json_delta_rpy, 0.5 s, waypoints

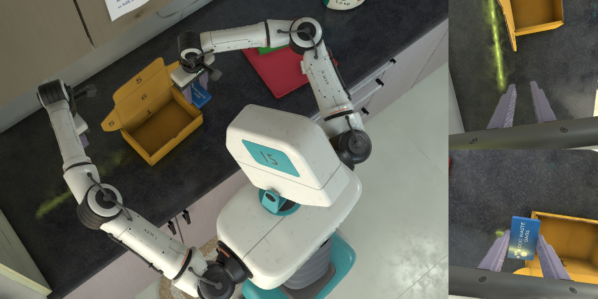R 522 -139 117, 0 -1 -100, 1 100 -1, 51. L 612 219 190, 0 0 -100, -100 4 0, 30. Base. Camera -130 371 1619, 28 -27 -92, -70 -71 0

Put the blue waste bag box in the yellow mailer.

{"right": {"position": {"x": 23.8, "y": 85.8, "z": -9.6}, "rotation": {"roll": 0.2, "pitch": -0.3, "yaw": -0.2}, "grip": 0.38}, "left": {"position": {"x": 2.2, "y": 0.1, "z": 0.8}, "rotation": {"roll": 0.2, "pitch": -0.4, "yaw": 1.8}}, "base": {"forward": 0.0, "left": 0.1, "turn_left": 0.0}}
